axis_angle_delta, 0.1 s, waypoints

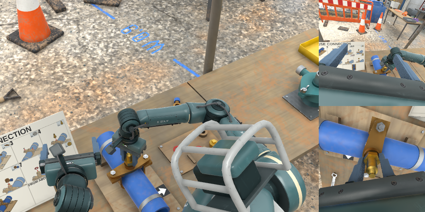R 460 61 168, 1 2 -100, 88 47 1, 34. L 330 291 535, 90 -33 -29, -35 -94 -1, 110. Base. Camera -317 457 1327, 58 -39 -71, -54 -84 2

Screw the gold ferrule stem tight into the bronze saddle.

right position: 0.0 0.0 0.1; rotation: 0.01 0.02 -1.00 15.5; gripper: 2.5
base: 0.0 0.0 0.0
